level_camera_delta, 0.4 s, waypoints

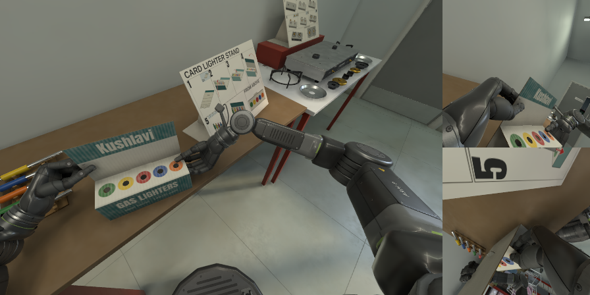R -116 409 307, -90 -1 -43, -5 100 8, 0, tips 15 41 125, 21 55 126, 4 53 125, -13 52 121, -29 50 109. L -317 355 238, 88 7 47, 40 41 -82, 0, tips 22 -44 124, 26 -60 128, 5 -51 124, -10 -43 56, -22 -42 51. Base. Camera 491, 2 75 66, 100 -3 0

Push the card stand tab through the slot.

R502500502500500500509t500493500i499506500m500507500r500508500l500508500 L500502500500500500508t498508500i499493499m500493500r500501501l500501501 B500500500
